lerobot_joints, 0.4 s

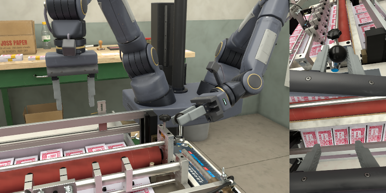R joints 34 13 6 87 -20 71 -23, 397 -471 211, 0 0 -100, 0 -100 0, 64. L joints -23 56 7 98 99 37 9, 453 -223 155, 10 -95 -30, -94 1 -34, 31. Torso joints 484. Camera 1033 -507 427, -90 30 -31, 32 95 -1
{"right_j1.pos": 33.7, "right_j2.pos": 12.8, "right_j3.pos": 5.9, "right_j4.pos": 87.0, "right_j5.pos": -20.0, "right_j6.pos": 71.4, "right_j7.pos": -23.0, "right_grip.pos": 58, "left_j1.pos": -22.6, "left_j2.pos": 55.6, "left_j3.pos": 6.8, "left_j4.pos": 98.0, "left_j5.pos": 98.7, "left_j6.pos": 37.4, "left_j7.pos": 9.1, "left_grip.pos": 28, "t1.pos": 483.6}

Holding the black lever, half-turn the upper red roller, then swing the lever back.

{"right_j1.pos": 33.2, "right_j2.pos": 9.3, "right_j3.pos": 6.0, "right_j4.pos": 84.7, "right_j5.pos": -19.2, "right_j6.pos": 77.2, "right_j7.pos": -24.4, "right_grip.pos": 100, "left_j1.pos": -22.0, "left_j2.pos": 61.1, "left_j3.pos": 2.5, "left_j4.pos": 82.0, "left_j5.pos": 75.6, "left_j6.pos": 49.6, "left_j7.pos": 66.6, "left_grip.pos": 1, "t1.pos": 483.6}
